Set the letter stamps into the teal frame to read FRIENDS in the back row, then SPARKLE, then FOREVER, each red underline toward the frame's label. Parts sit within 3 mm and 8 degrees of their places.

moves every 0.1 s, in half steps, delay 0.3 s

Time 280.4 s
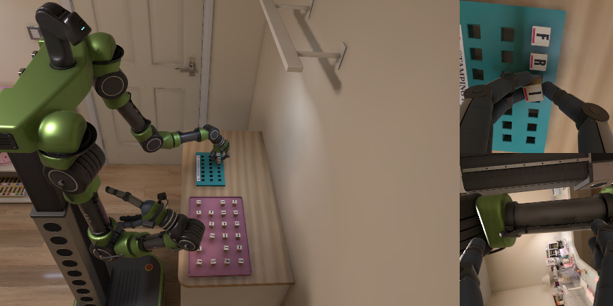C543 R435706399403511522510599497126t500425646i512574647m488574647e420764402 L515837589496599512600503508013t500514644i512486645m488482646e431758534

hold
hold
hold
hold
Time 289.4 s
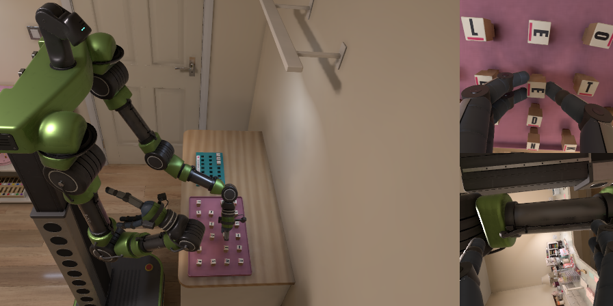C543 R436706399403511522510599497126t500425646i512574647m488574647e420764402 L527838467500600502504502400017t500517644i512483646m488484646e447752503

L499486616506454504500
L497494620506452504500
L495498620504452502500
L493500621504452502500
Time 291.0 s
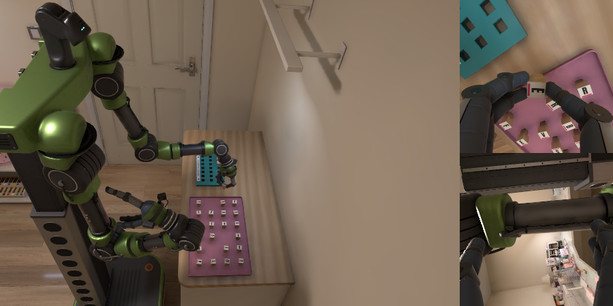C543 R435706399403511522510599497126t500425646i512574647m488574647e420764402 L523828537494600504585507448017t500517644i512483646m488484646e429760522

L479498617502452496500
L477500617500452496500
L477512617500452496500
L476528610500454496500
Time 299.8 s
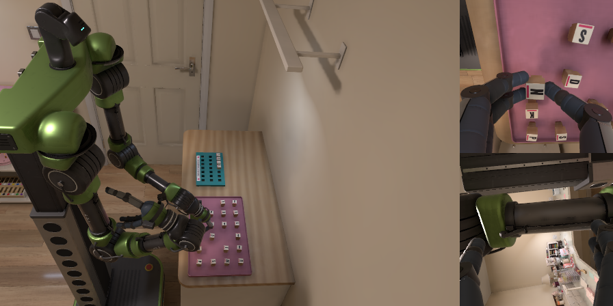C543 R436706399403511522510599497126t500425646i512574647m488574647e420764402 L497833467506600498600494502017t500517644i512482646m488483646e404764513

L558498609505492450500
L559498621505496452500
L555494625506500456500
L549490629504506464500
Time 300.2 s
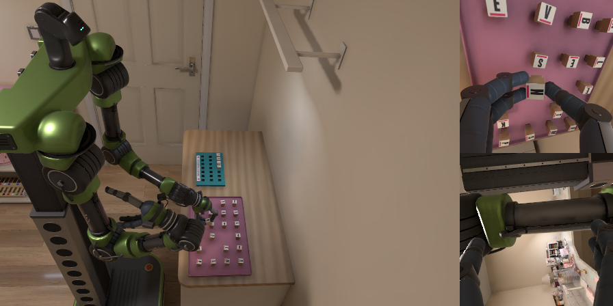C543 R435706399403511522510599497126t500425646i512574647m488574647e420764402 L506829479532595500594468510017t500517644i512482646m488483646e397764517

L541492632505510476500
L536494638505512486500
L530496643506512494500
L526498647504512502500
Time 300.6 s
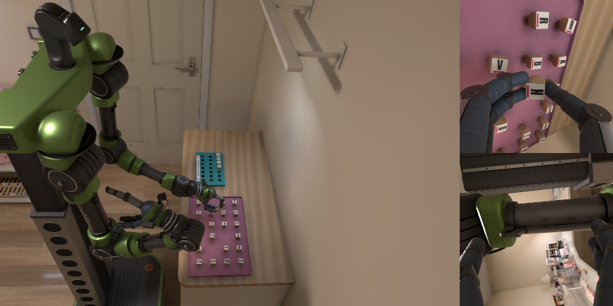C543 R435706399403511522510599497126t500425646i512574647m488574647e420764402 L516827499555584502583445510017t500517644i512482646m488483646e392764517

L520502645505512512500
L510510644503512524500
L498512642504508534500
L490508643504504542500
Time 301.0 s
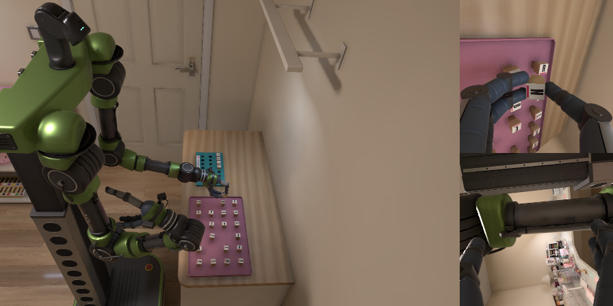C543 R435706399403511522510599497126t500425646i512574647m488574647e420764402 L522827521560580500580440503017t500517644i512482646m488483646e394764514

L482504637505498548500
L477500627505494552500
L474502616503488552500
L474504604503486552500
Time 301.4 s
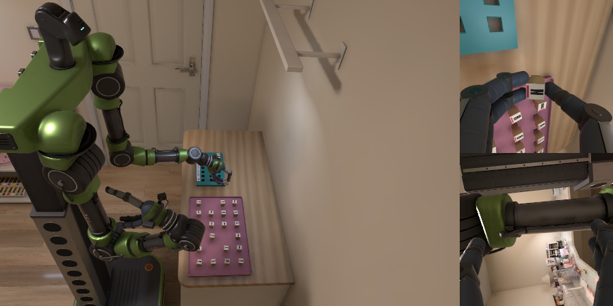C543 R436706399403511522510599497126t500425646i512574647m488574647e420764402 L524828544547588498588453497017t500517644i512482646m488483646e404764515

L475514590501484550500
L480526573499484548500
L485540549498488538500
L491544527497494526500
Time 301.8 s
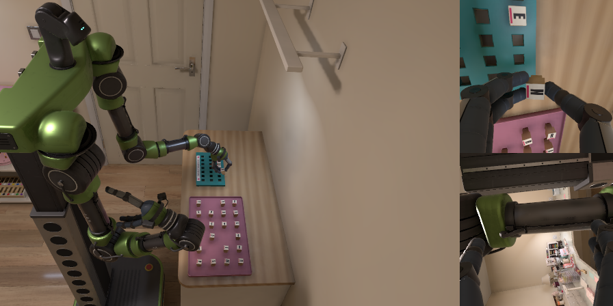C543 R435706399403511522510599497126t500425646i512574647m488574647e420764402 L520829563521598500598479501017t500517644i512482646m488483646e416763522

L495534510
hold
hold
hold
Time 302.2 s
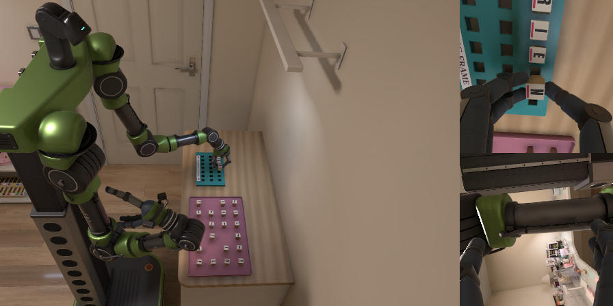C543 R436706399403511522510599497126t500425646i512574647m488574647e420764402 L517835573498600500600502508017t500517644i512482646m488483646e427760529

hold
hold
hold
hold
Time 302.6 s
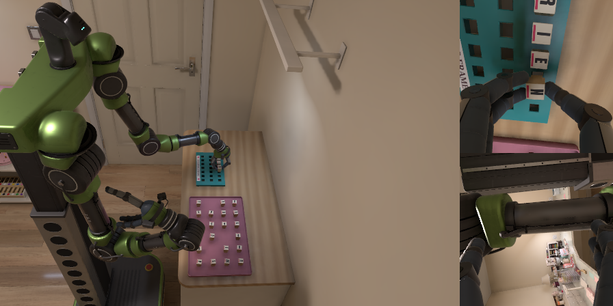C543 R435706399403511522510599497126t500425646i512574647m488574647e420764402 L516837573496600500600504508017t500517644i512482646m488483646e429759530

L500502500500506500500
L500506500500512500500
L500510500500512500500
L498512500
L498512500
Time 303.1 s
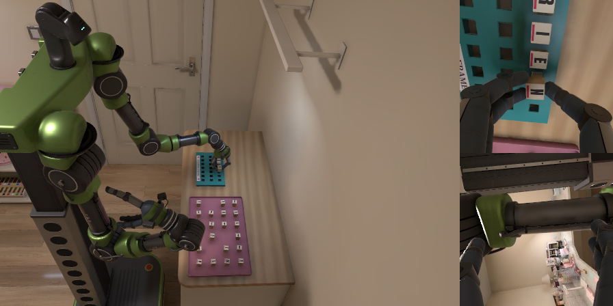C543 R435706399403511522510599497126t500425646i512574647m488574647e420764402 L517838573496600500600504506017t500517644i512482646m488483646e429759530

L498514500
L498514500
L498514500
L498514500
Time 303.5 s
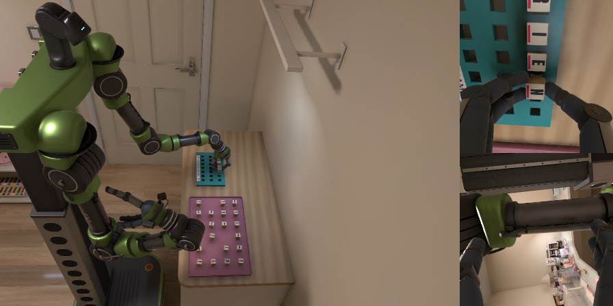C543 R435706399403511522510599497126t500425646i512574647m488574647e420764402 L517840573496600500600504502017t500517644i512482646m488483646e430759531

L498512498
L498508500
hold
hold
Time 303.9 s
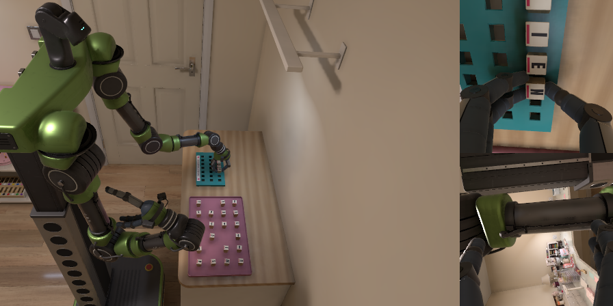C543 R435706399403511522510599497126t500425646i512574647m488574647e420764402 L517842573496600500600504502017t500517644i512482646m488483646e431758532

hold
L498498498t500493498i500506498m500506498
L498496498t500498499i500502499m500502499
L498492498t500501500i500499500m500499500
L498486498t500502500i500498500m500498500
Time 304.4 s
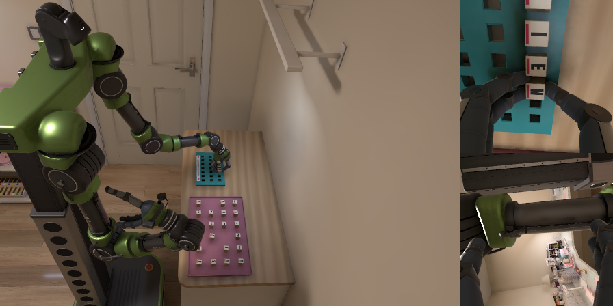C543 R435706399403511522510599497126t500425646i512574647m488574647e420764402 L517843573496600500600504502017t500516644i512482646m488483646e431758532

L498466496500502498500t500503500i500497500m500497500
L500448492502504494500t500504500i500496500m500495500
L507440478503508482500t500514500i500487500m500487500
L514444459504512468500t500515500i500487500m500486500
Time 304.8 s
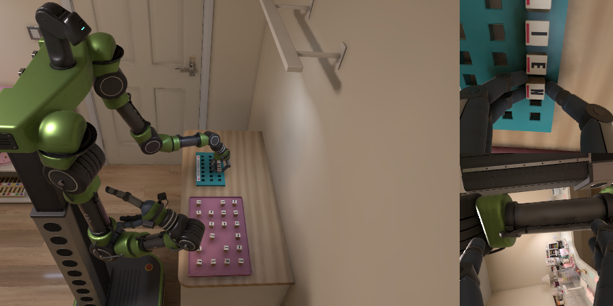C543 R436706399403511522510599497126t500425646i512574647m488574647e420764402 L517842573496600500600504502021t500519645i512480646m488481646e431758531

L519460441504514458500t500512501i500489500
L524474429501514454500
L525488418501510452500
L527494410499506450500t500501500
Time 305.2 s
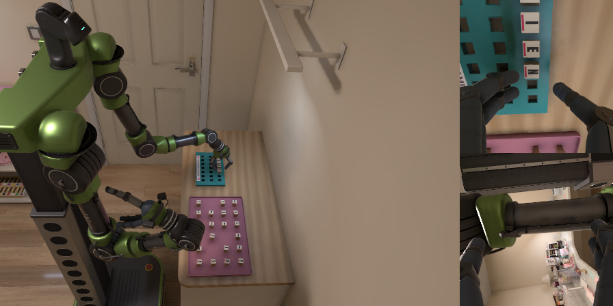C543 R435706399403511522510599497126t500425646i512574647m488574647e420764402 L518834569507600501600493497045t500532645i512469646m488469646e425760528

L528498396499502450500
L528498384497498452500
L521494377498494456500
L515490371498490462500
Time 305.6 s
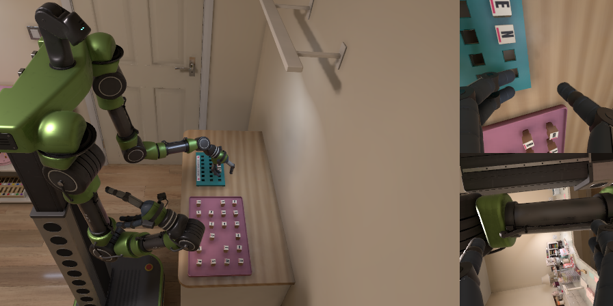C543 R435706399403511522510599497126t500425646i512574647m488574647e420764402 L524831556533594501594467491052t500535646i512466646m488466646e415763521

L507488367498486472500
L500488364497484482500
L492492360496484492500
L488494358496486498500
